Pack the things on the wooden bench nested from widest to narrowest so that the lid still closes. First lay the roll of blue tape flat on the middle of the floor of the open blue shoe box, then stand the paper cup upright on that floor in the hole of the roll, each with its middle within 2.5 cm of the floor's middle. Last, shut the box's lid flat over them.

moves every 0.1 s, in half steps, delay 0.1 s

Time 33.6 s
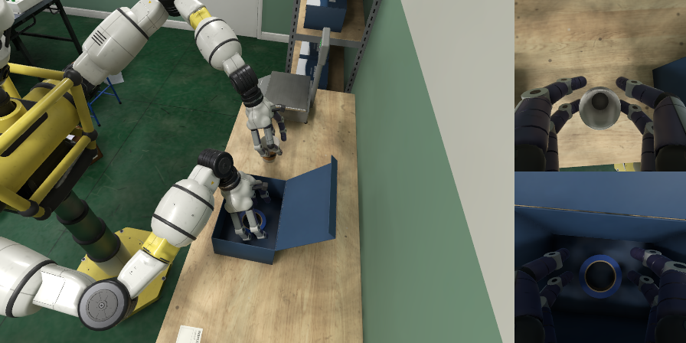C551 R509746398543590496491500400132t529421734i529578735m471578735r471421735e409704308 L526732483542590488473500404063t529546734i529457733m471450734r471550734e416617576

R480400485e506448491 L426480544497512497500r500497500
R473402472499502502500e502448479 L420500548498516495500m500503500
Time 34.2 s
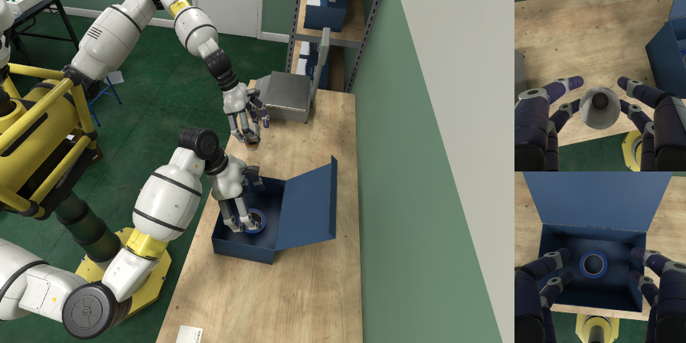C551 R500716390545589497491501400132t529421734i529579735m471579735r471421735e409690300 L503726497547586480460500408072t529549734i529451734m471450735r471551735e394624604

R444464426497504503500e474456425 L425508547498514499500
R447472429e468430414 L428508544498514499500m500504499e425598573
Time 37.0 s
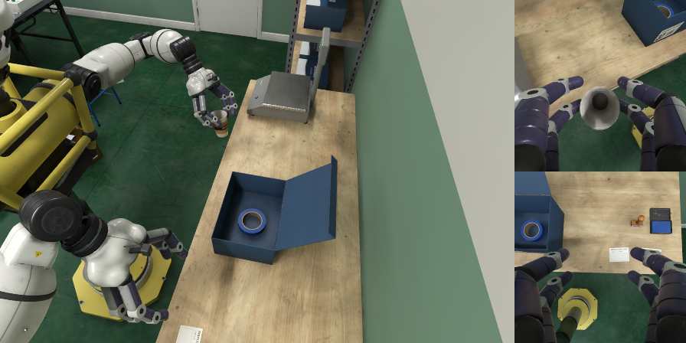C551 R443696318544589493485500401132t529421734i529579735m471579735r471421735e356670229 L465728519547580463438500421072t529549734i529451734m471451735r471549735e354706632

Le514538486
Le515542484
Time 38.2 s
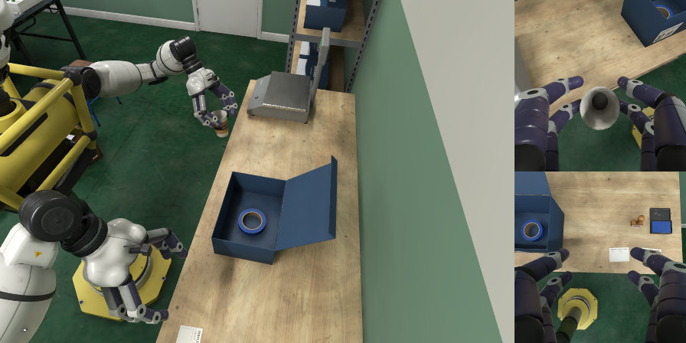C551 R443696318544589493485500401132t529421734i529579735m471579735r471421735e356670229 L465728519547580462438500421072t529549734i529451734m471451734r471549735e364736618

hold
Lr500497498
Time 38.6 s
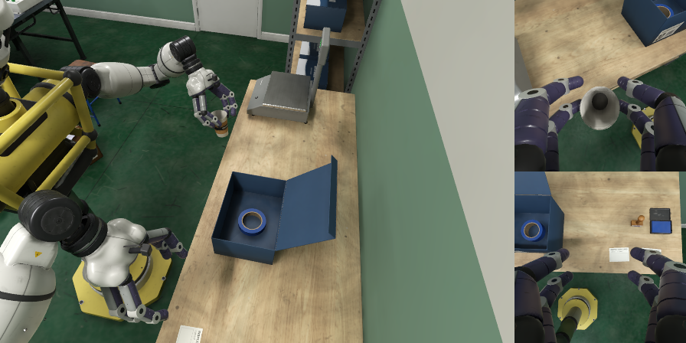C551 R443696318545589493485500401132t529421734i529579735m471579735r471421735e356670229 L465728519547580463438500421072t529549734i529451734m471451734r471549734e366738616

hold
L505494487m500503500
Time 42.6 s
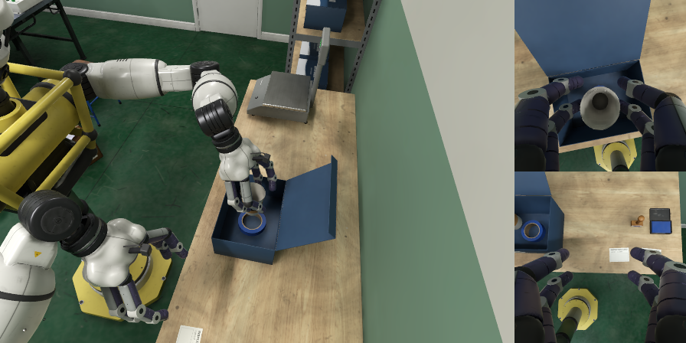C551 R444696318545589493485500401132t529421734i529579735m471579735r471421735e356670229 L508709397540590484461501408072t529549734i529451734m471451734r471549734e452674519

L500518500
L501536498
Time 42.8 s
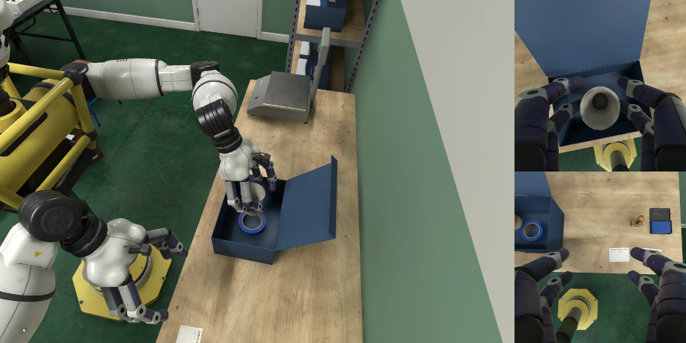C551 R444696318545589493485500401132t529421734i529579735m471579735r471421735e356670229 L508710397540590484461500408072t529549734i529451734m471451734r471549734e452674519

L503560497501500503500
L503572497
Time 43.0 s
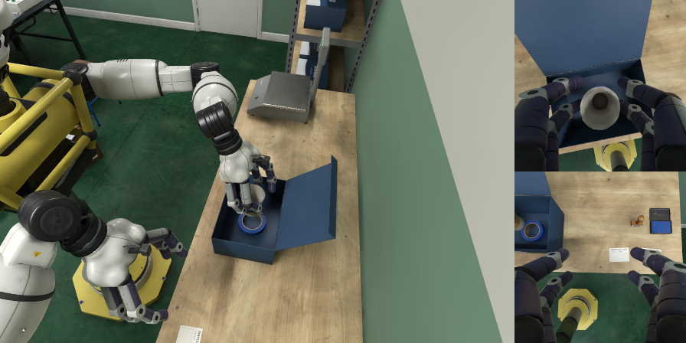C551 R444696318545589493485500401132t529421734i529579735m471579735r471421735e356670229 L508715396540590484461500408072t529549734i529451734m471451734r471549734e452677519

L501574498m500503499r500496499
L500572500
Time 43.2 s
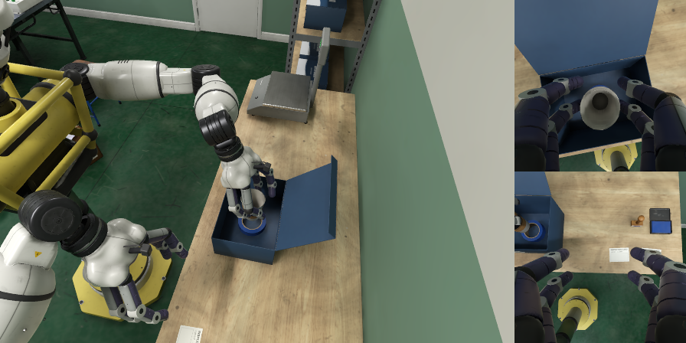C551 R444696318545589493485500401132t529421734i529579735m471579735r471421735e356670229 L508720396539591484461501408072t529549734i529451734m471451734r471549734e452679519

L499556502m500503500r500496500
L499544502m500503500r500496500
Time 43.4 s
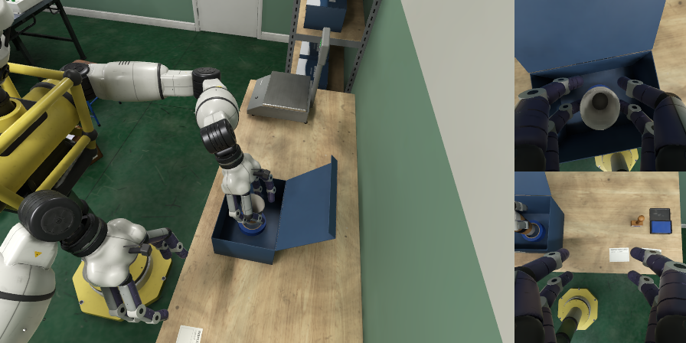C551 R444696318545589493485500401132t529421734i529579735m471579735r471421735e356670229 L508728396539591484461501408072t529549734i529451734m471451734r471549734e452683520

L500532500
L500528500
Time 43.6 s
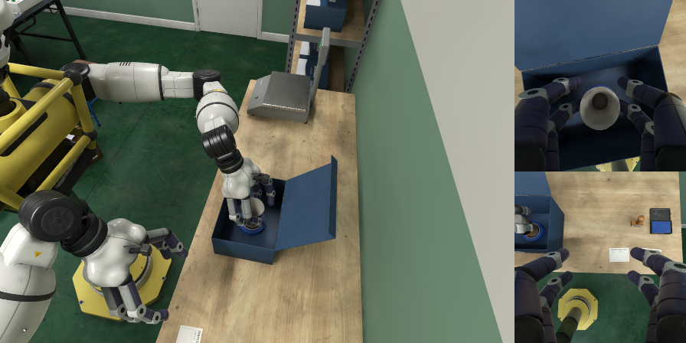C551 R444696318545589493485500401132t529421734i529579735m471579735r471421735e356670229 L508733396539591484461501408072t529549734i529451734m471451735r471549735e452686521

L500518500
hold
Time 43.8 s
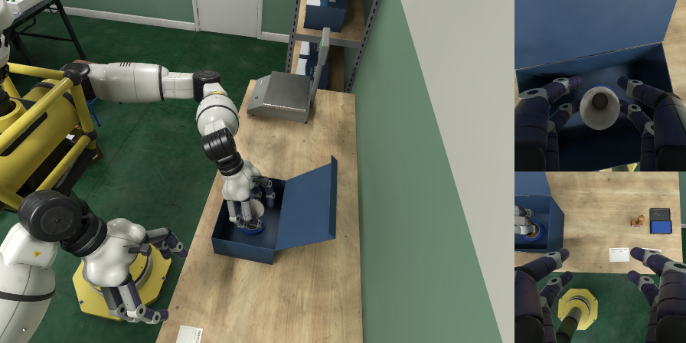C551 R444696318545589493485500401132t529421734i529579735m471579735r471421735e356670229 L508737396539591484461501408072t529549734i529451734m471451735r471549735e452688522

hold
hold
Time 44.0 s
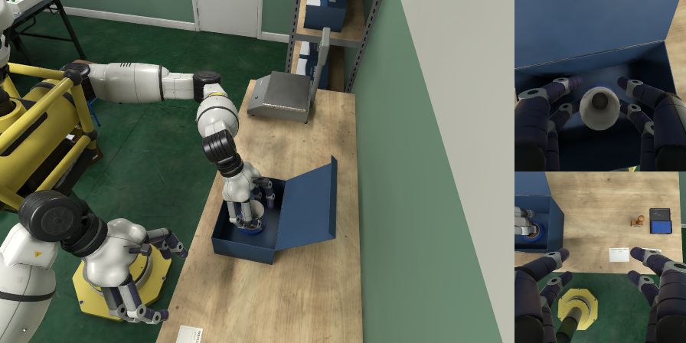C551 R444696318545589493485500401132t529421734i529579735m471579735r471421735e356670229 L508737396539591484461500408072t529549734i529451734m471451735r471548735e452688522

L500498500t500502500i500497500m500501500r500499499
Lt500514500i500485501m500487500r500513500
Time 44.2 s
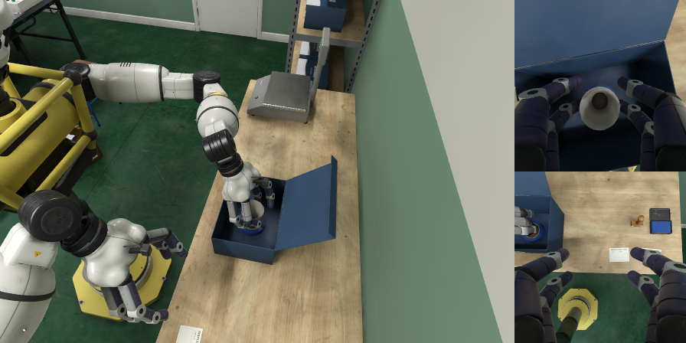C551 R444696318545589493485500401132t529421734i529579735m471579735r471421735e356670229 L508737396539591484461500408073t529549734i529451734m471451735r471549735e452688522

L500496500t500517500i500483500m500481499r500520499
L500496500i500487500m500483500r500518500
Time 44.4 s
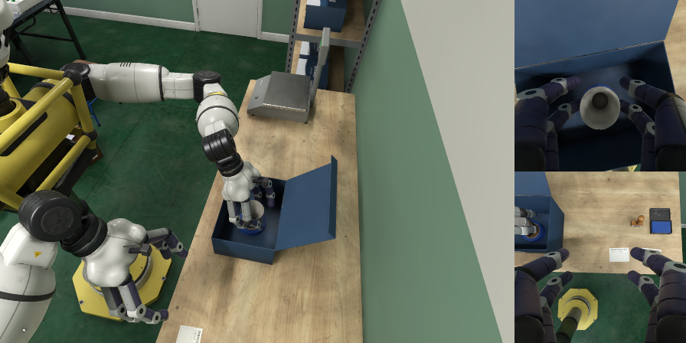C551 R444696318545589493485500401132t529421734i529579735m471579735r471421735e356670229 L508737396539591484461500408090t529558735i529442735m471444735r471555735e452688522

Lm500492500r500508500
L502494501m500499500
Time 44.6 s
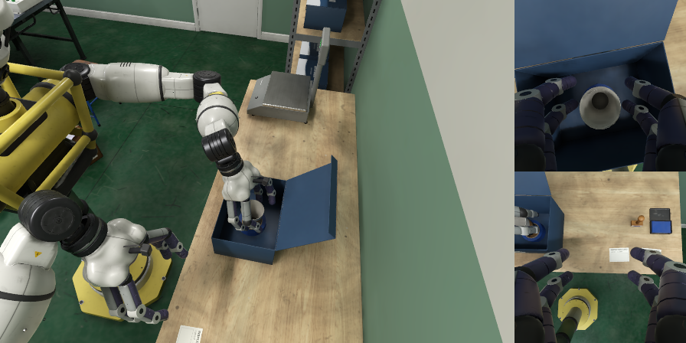C551 R444696318545589493485500401132t529421734i529579735m471579735r471421735e356670229 L508736396539591484461500408106t529566734i529435734m471433734r471567734e452687522

L510478497r500499500
L517456494
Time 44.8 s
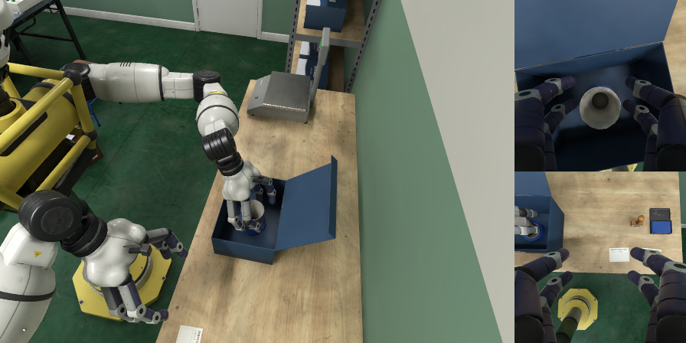C551 R444696318545589493485500401132t529421734i529579735m471579735r471421735e356670229 L509735396539591484461500408107t529566734i529434734m471433734r471567734e452686521

L522432489497494501500e503470475
L519418490495486502500
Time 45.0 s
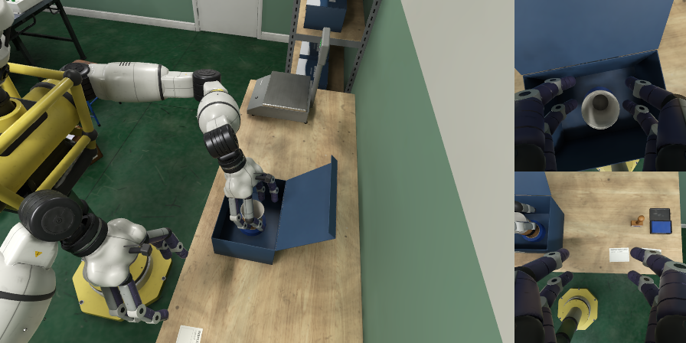C551 R444696318545589493485500401132t529421734i529579735m471579735r471421735e356670229 L511728395539591484463500407107t529566734i529434734m471433734r471567734e452683519

L512412492492476503500
L505416498490468503500
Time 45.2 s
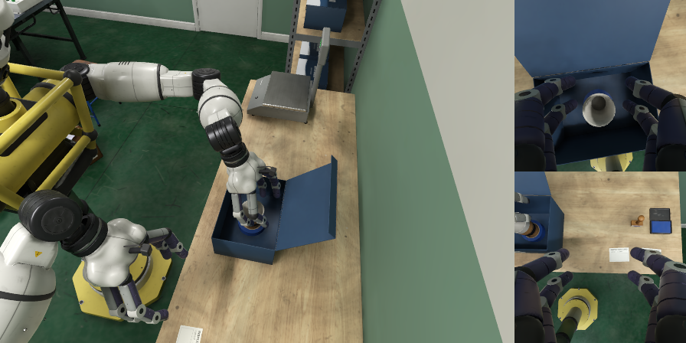C551 R444696318545589493485500401132t529421734i529579735m471579735r471421735e356670229 L513721394538591484468497405107t529566734i529434734m471433734r471567734e452681517

L504422500488466504500
L507428503488466504500
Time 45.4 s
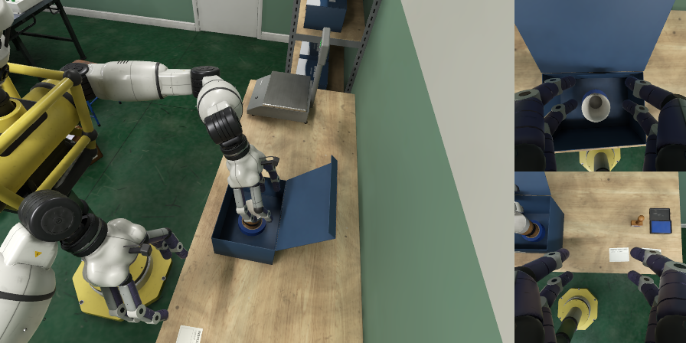C551 R444696318545589493485500401132t529421734i529579735m471579735r471421735e356670229 L513710394539591485483491402107t529566734i529434734m471433734r471567734e453675514

L517438507488466504500
L523448507488466502500
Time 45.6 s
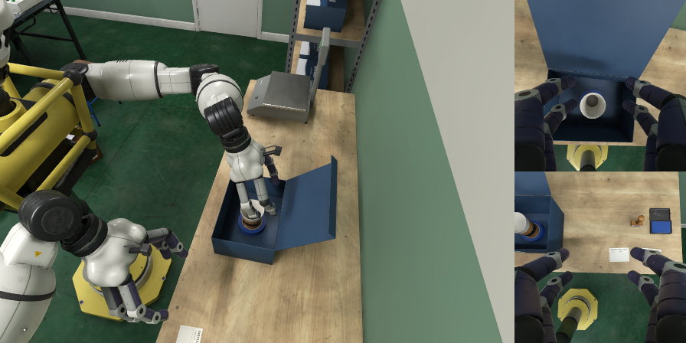C551 R444696318545589493485500401132t529421734i529579735m471579735r471421735e356670229 L515703395539591486496486401107t529566734i529434734m471433734r471567734e452672512

L534456512488466502500
L542462513488466504500
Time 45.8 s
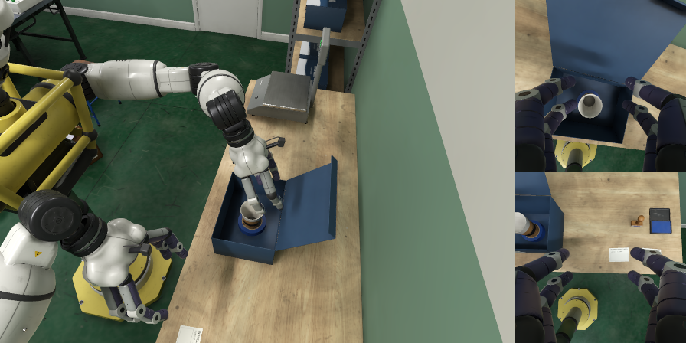C551 R444696318545589493485500401132t529421734i529579735m471579735r471421735e356670229 L517699396540591486506483402107t529566734i529434734m471433734r471567734e452670511

L545468516488466504500
L547470517487464501500
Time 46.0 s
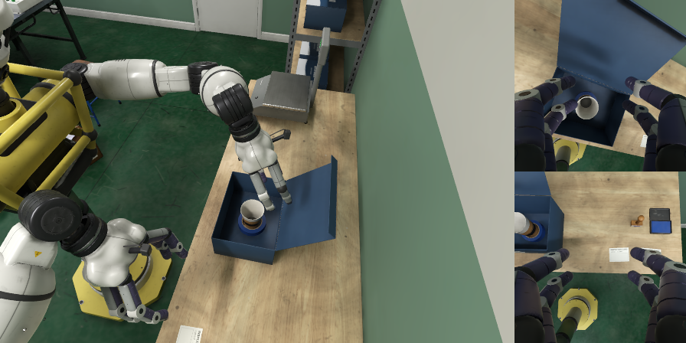C551 R443696318545589493485500401132t529421734i529579735m471579735r471421735e356670229 L522695397539591487519478404107t529566734i529434734m471433734r471567734e452668509

L546470514487466501500
L548468515487466501500
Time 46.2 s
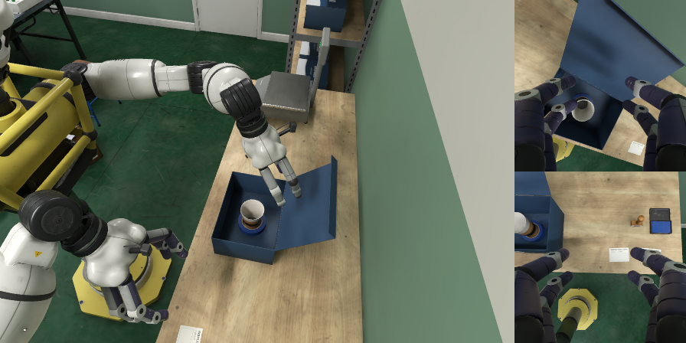C551 R444696318545589493485500401132t529421734i529579735m471579735r471421735e356670229 L527692399539591488532474409107t529566734i529434734m471433734r471567734e452666508

L547470517488466502500
L549470518488464502500e496486477
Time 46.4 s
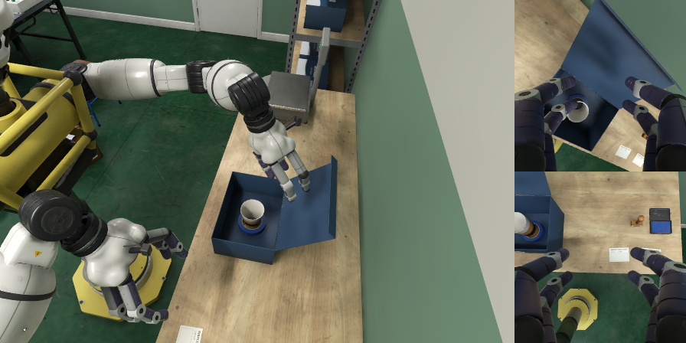C551 R444696318545589493485500401132t529421734i529579735m471579735r471421735e356670229 L532689401539591488544471415107t529566734i529434734m471433734r471567734e452664506

L545470516489466500500
L548470515487466499500
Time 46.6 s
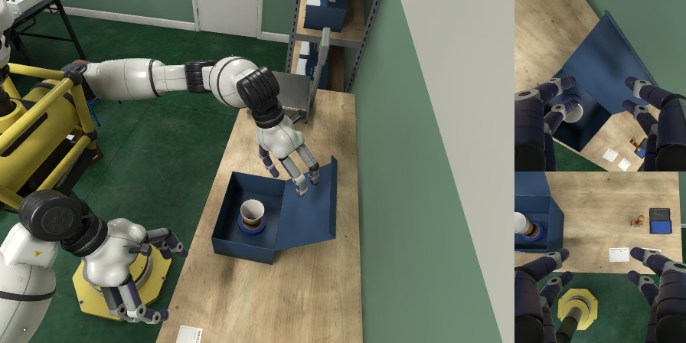C551 R444696318545589493485500401132t529421734i529579735m471579735r471421735e356670229 L537686402538592489555468423107t529566734i529434734m471433734r471567734e451662503

L550468516487466499500
L547468517488466502500
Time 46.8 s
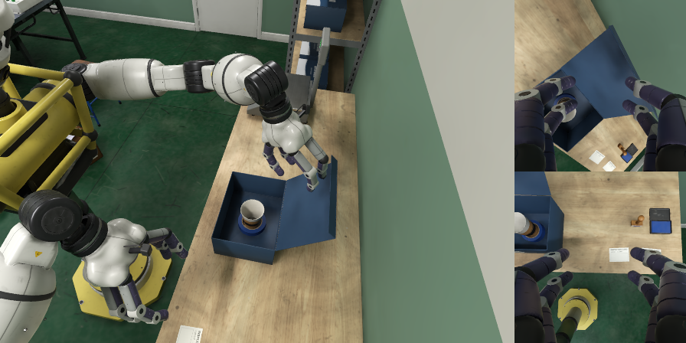C551 R444696318545589493485500401132t529421734i529579735m471579735r471421735e356670229 L542683404538592490565466432107t529566734i529434734m471433734r471567734e451660500

L549468518488464502500
L548472515489466500500
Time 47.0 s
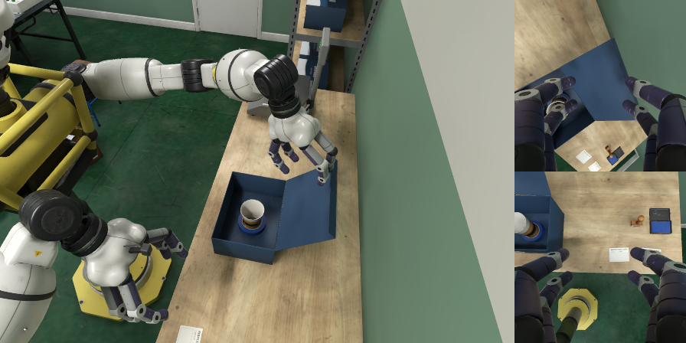C551 R444696318545589493485500401132t529421734i529579735m471579735r471421735e356670229 L548679406536593491576465446107t529566734i529434734m471433734r471567734e449655494

L548488510490466498500
L547510506489466500500
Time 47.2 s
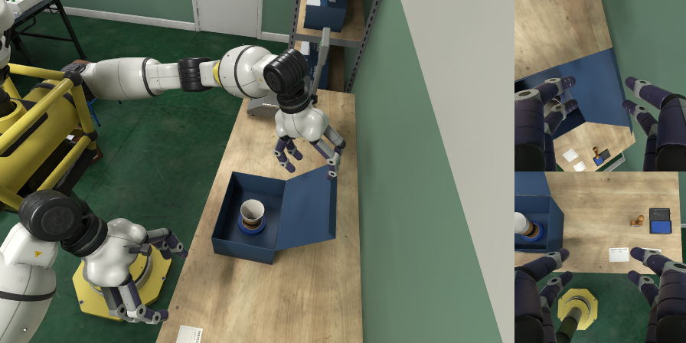C551 R444696318545589493485500401132t529421734i529579735m471579735r471421735e356670229 L552677408536593491581464454107t529566734i529434734m471433734r471567734e449653492

L550540499489466500500
L549562496490470498500
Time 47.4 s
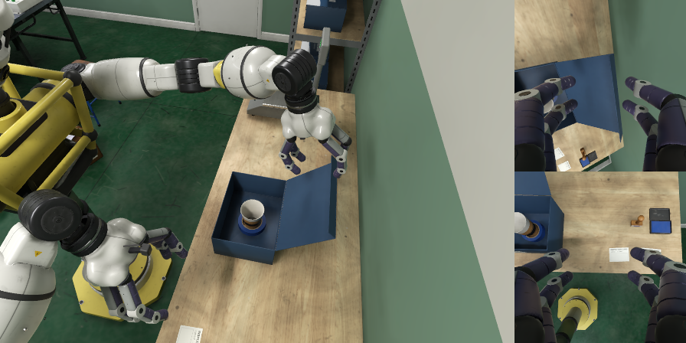C551 R444696318545589493485500401132t529421734i529579735m471579735r471421735e356670229 L558680408535593492589465470107t529566734i529434734m471433734r471567734e447651484

L535576494493478495500
L520576497496486494500
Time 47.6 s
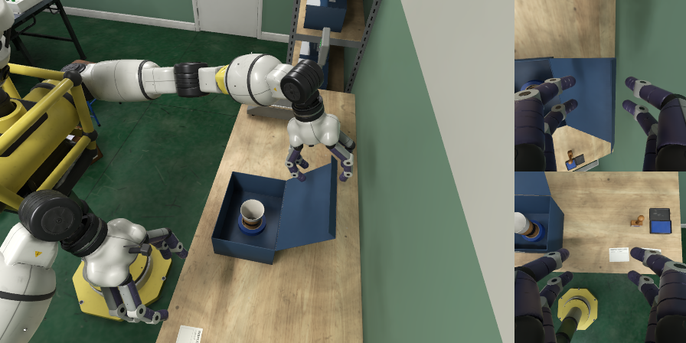C551 R444696318545589493485500401132t529421734i529579735m471579735r471421735e356670229 L561686408535594492591465478107t529566734i529434734m471433734r471567734e446652482

L507570499
L500552500
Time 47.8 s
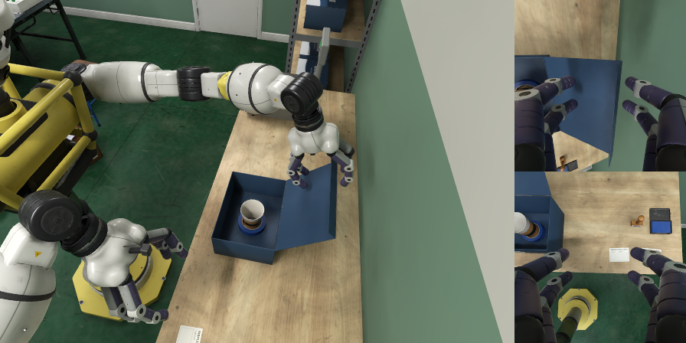C551 R444696318545589493485500401132t529421734i529579735m471579735r471421735e356670229 L563694407537593493591463483107t529566734i529434734m471433734r471567734e448657483

L487518501500502500500
L474488507
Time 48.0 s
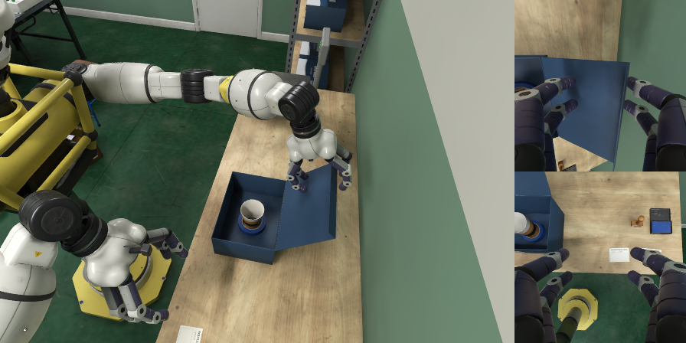C551 R444696318545589493485500401132t529421734i529579735m471579735r471421735e356670229 L562699407538592493591462482107t529566734i529434734m471433734r471567734e449662487

L463470507
L458466509e505504526
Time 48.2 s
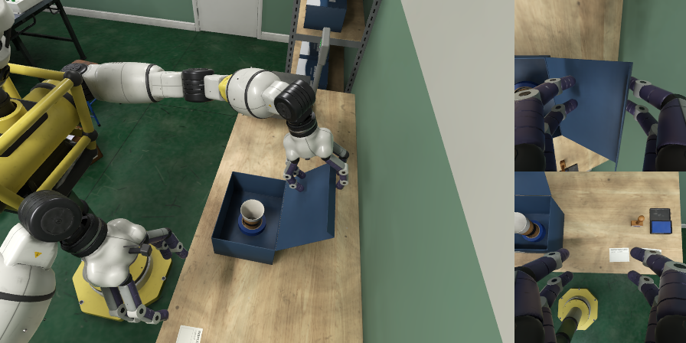C551 R444696318545589493485500401132t529421734i529579735m471579735r471421735e356670229 L559696408538592493591461482107t529566734i529434734m471433734r471567734e450663490

L451468508e504506527
L442468511
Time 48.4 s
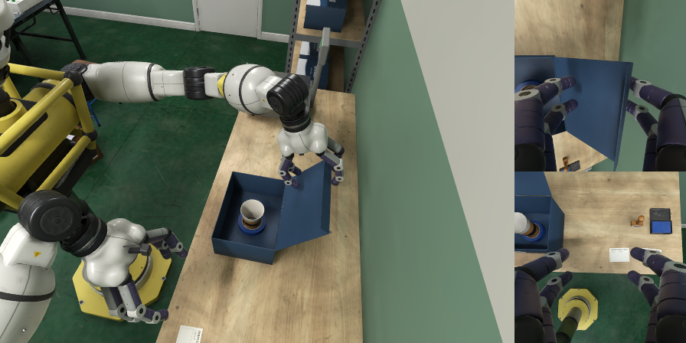C551 R444696318545589493485500401132t529421734i529579735m471579735r471421735e355670229 L553692409539592493590461482107t529567734i529434734m471433734r471567734e451664497

L429470515
L418470517499500502500
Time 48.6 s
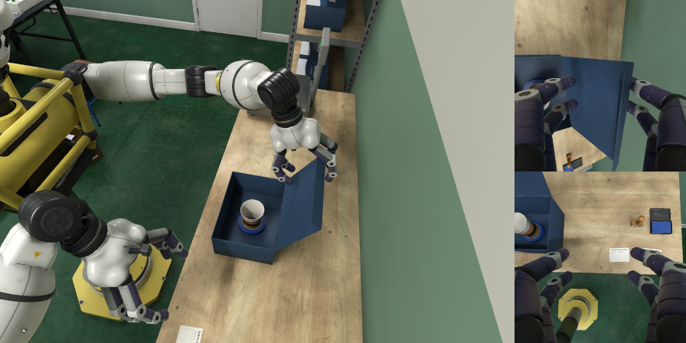C551 R444696318545589493485500401132t529421734i529579735m471579735r471421735e355670229 L548689410539592493590460482107t529567734i529434734m471433734r471567734e451665499

L410472515499500502500e500484565
L405472518499500502500e493452581
